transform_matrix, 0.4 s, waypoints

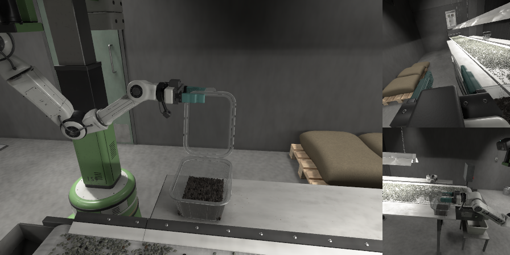R 254 660 1179, 3 100 -4, 100 -3 1, 70. Camera 1013 731 1406, -90 -13 -42, -14 99 -2
matrix: -0.005 0.999 0.032 0.254 0.037 -0.032 0.999 0.660 0.999 0.006 -0.037 1.179; gripper: 0.070

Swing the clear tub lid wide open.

matrix: -0.311 0.949 0.042 0.191 0.047 -0.029 0.998 0.662 0.949 0.312 -0.035 1.125
